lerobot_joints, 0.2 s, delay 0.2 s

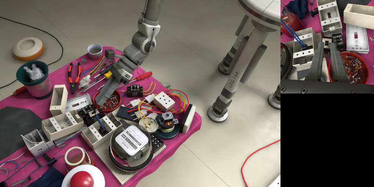R joints 38 90 19 74 151 29 8, 669 -216 348, 80 -3 -60, -24 -93 -27, 14. Torso joints 11. Camera 890 249 1019, -40 -47 -79, -75 66 -1
{"j1.pos": 37.9, "j2.pos": 89.9, "j3.pos": 19.3, "j4.pos": 74.0, "j5.pos": 150.6, "j6.pos": 28.9, "j7.pos": 8.3, "grip.pos": 18, "t1.pos": 11.0}

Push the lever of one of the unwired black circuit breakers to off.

{"j1.pos": 37.4, "j2.pos": 91.1, "j3.pos": 19.1, "j4.pos": 72.7, "j5.pos": 151.1, "j6.pos": 30.4, "j7.pos": 7.9, "grip.pos": 18, "t1.pos": 10.9}
